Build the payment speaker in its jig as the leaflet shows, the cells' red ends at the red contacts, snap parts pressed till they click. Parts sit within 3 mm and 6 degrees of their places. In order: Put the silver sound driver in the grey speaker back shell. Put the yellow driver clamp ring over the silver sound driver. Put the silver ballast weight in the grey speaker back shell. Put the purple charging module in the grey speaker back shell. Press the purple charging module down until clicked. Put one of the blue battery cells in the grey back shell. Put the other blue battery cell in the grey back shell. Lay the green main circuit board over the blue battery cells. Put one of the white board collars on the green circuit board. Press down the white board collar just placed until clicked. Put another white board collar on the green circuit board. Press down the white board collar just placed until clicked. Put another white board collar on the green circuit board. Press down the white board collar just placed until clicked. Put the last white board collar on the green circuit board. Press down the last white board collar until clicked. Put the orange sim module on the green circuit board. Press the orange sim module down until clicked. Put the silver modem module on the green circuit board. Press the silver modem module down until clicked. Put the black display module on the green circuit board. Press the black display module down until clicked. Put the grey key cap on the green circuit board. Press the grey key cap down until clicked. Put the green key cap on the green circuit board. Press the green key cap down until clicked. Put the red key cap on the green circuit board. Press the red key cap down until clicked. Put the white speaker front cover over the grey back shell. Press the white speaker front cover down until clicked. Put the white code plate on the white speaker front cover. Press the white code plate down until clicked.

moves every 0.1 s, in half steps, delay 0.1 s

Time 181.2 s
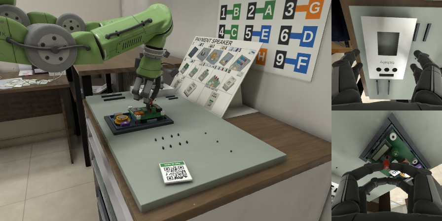C522 R485561426481598507468500405008t518488630i518512631m482506631r482494630e438512373 L487562495500600500543500410122t519569647i518431647m482431647r482569647e417504462

hold
hold
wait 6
R499498496
hold
hold
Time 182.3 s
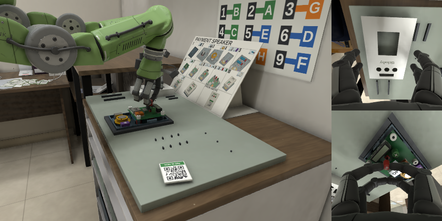C522 R486561426481598507467500405008t518488630i518512631m482506631r482494630e438512373 L487562495500600500543500410122t519569647i518431647m482431647r482569647e417504462

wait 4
R499500498
R498504497500498503500
R498508497
R499510498
R499510498
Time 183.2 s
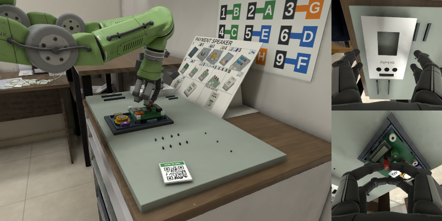C522 R485562426480598506468499405008t518488630i518512631m482506631r482494630e439513373 L487562495500600500543500410122t519569647i518431647m482431647r482569647e417504462

R499508498t500505497i500491495m500491495r500508495
R499506498t500502500i500497499m500497499r500503499
R499504498t500499500i500501500m500501500r500499500
R499502498t500499500
Rt500498499i500501499m500502499r500498499
